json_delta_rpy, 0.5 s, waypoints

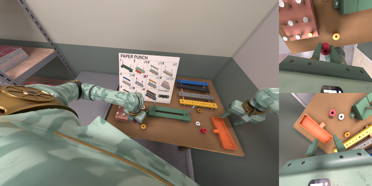R 533 -278 155, 0 0 -100, 13 99 0, 52. L 265 177 109, 1 -1 -100, 0 -100 1, 27. Base. Camera 91 40 654, 53 33 -78, 53 -85 0

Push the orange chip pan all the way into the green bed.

{"right": {"position": {"x": -14.1, "y": -3.9, "z": -58.4}, "rotation": {"roll": 0.2, "pitch": 0.0, "yaw": -34.4}}, "left": {"grip": 0.17}, "base": {"forward": -0.1, "left": -0.2, "turn_left": 0.0}}
